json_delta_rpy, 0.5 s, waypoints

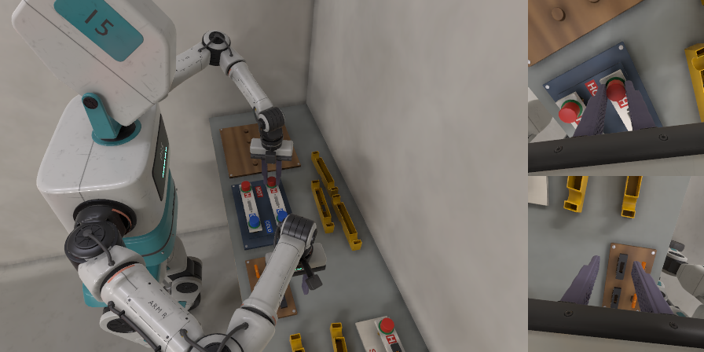R 428 -217 108, 0 0 -100, -99 -12 0, 53. L 425 210 56, 0 0 -100, 98 -22 0, 30. Base. Camera 325 -643 991, 6 68 -73, 99 -10 -2

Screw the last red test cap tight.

{"right": {"position": {"x": -0.1, "y": 0.1, "z": 0.2}}, "left": {"position": {"x": 0.0, "y": 0.0, "z": -0.1}, "rotation": {"roll": 0.1, "pitch": -0.1, "yaw": -66.2}, "grip": 0.00}}
